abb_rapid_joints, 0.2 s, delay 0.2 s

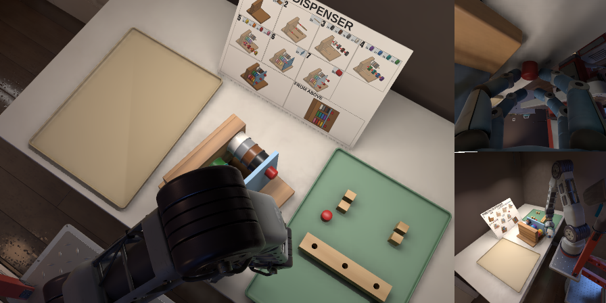R joints 37 31 138 19 49 95, 513 -80 29, -32 55 -77, -86 -51 -1, 24, tips 18 -20 147, 18 20 146, -18 13 147, -18 -13 147. Torso joints 342. Base. Camera 414 -245 1124, 30 22 -93, 57 -82 -1
MoveAbsJ [37.0,30.8,138.5,18.9,49.4,95.0], vmax, fine, tool0;
g_MoveTo 24.5;
Set_thumb [18.1,-20.1,146.8];
Set_index [18.4,20.4,146.2];
Set_middle [-18.4,13.2,146.6];
Set_ring [-18.4,-13.1,146.6];
Set_torso [341.8];
Set_base [0.0,0.0,0.0];

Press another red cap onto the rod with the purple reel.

MoveAbsJ [37.4,27.2,138.4,17.8,52.7,94.4], vmax, fine, tool0;
g_MoveTo 3.8;
Set_thumb [18.1,-2.6,140.7];
Set_index [18.4,-3.0,137.2];
Set_middle [-18.4,-6.3,136.9];
Set_ring [-18.4,5.9,136.8];
Set_base [0.0,0.1,0.0];
